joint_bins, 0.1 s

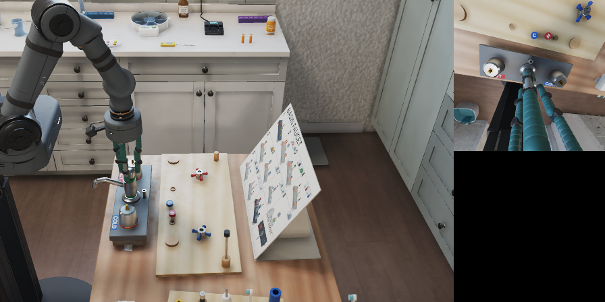R joints 66 -92 22 133 -7 28 -36, 367 -22 155, 0 0 -100, 82 -58 0, 39. Torso joints 869. Base. Camera 532 -1168 1093, 9 79 -60, 100 -8 4

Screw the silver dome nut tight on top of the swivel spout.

124 131 127 130 127 128 86 78 128 128 128 128
